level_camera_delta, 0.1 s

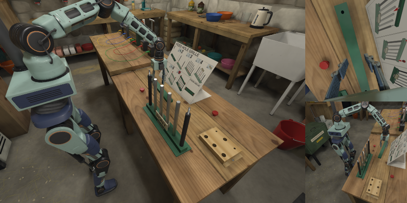R 37 573 882, 0 100 0, 92 0 38, 62. Base. Camera 621, -1 65 76, 100 1 0

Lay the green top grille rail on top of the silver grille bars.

R501517497 B500500500
